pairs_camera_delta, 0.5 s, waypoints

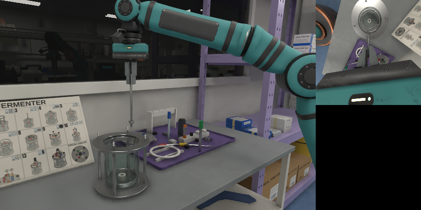R -91 -83 732, -2 98 20, -99 -4 11, 7. Base. Camera 1212, 2 -98 -19

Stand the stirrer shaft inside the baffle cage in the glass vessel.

position x=-27 y=+23 z=-47 rotation rx=-0.5 ry=+0.3 rz=+0.1 grip=-7
